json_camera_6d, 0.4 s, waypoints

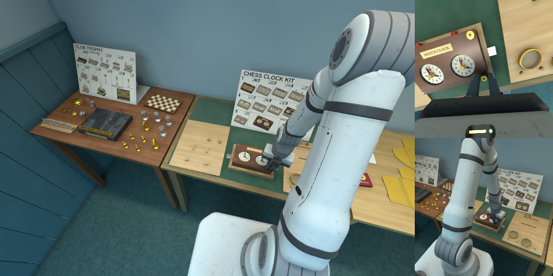R 281 128 785, 0 62 79, 90 35 -28, 19. Base. Camera 764, 0 -61 -79
{"arm": {"position": [0.281, 0.128, 0.785], "rotation": [0.446, -0.705, 0.552, 0.895, 0.349, -0.278], "gripper": 0.019}, "base": [0.000, 0.000, 0.000]}

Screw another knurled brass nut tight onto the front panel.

{"arm": {"position": [0.281, 0.129, 0.785], "rotation": [0.447, -0.704, 0.552, 0.895, 0.350, -0.278], "gripper": 0.009}, "base": [0.000, 0.000, 0.000]}
